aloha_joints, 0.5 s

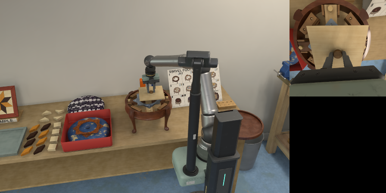R joints 4 25 49 86 -19 77 48, 478 271 264, -1 0 -100, -1 -100 0, 29. Torso joints 409. Base. Camera -1092 526 1224, 84 -11 -53, -16 -99 -5
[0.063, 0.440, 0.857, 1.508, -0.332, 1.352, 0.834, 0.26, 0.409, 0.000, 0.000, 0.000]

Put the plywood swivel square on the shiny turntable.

[0.008, 0.506, 0.856, 1.489, -0.382, 1.322, 0.891, 0.17, 0.409, 0.000, 0.000, 0.000]
